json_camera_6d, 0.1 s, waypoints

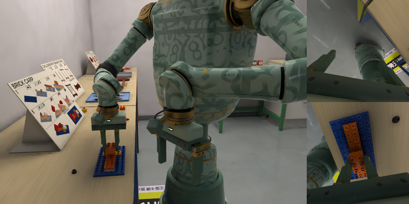R -147 156 808, 1 96 27, -100 3 -8, 31. L 59 159 564, 2 96 26, -59 -20 78, 110. Base. Camera 410, -2 -96 -26
{"right": {"position": [-0.147, 0.156, 0.808], "rotation": [0.090, 0.270, -0.959, -0.996, 0.032, -0.084], "gripper": 0.031}, "left": {"position": [0.059, 0.159, 0.564], "rotation": [-0.805, 0.169, -0.569, -0.594, -0.204, 0.778], "gripper": 0.110}, "base": [0.000, 0.000, 0.000]}

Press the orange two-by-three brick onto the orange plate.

{"right": {"position": [-0.147, 0.157, 0.809], "rotation": [0.091, 0.268, -0.959, -0.996, 0.032, -0.085], "gripper": 0.021}, "left": {"position": [0.059, 0.158, 0.564], "rotation": [-0.804, 0.169, -0.569, -0.594, -0.204, 0.778], "gripper": 0.110}, "base": [0.000, 0.000, -0.001]}
